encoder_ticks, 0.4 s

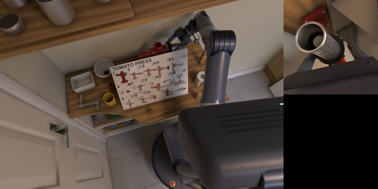R joints 17 56 56 -134 -97 73, 590 3 167, -14 79 -59, -97 0 23, 90. Torso joints 570. Base. Camera -20 281 974, 41 -4 -91, -25 -97 -7
2245,2688,2681,526,945,2874,90,570,0,0,2048

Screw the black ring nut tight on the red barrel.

2285,2562,2959,710,1222,2317,96,570,0,0,2048
